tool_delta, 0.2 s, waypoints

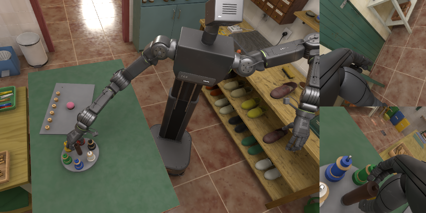R -312 1037 484, 0 100 1, -78 1 -62, 34, tips 12 16 105, 20 62 105, 5 63 106, -8 34 51, -18 33 46. L 641 713 420, 0 100 0, 18 0 98, 81, tips 13 10 103, 18 -89 104, 3 -90 105, -11 -90 102, -24 -88 86. Base. Camera 1156, 10 79 60, 99 -12 0

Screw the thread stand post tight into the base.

R499500500499501438499t500499500i500500500m500500500r500500503l500500501 L500500500 B500500500
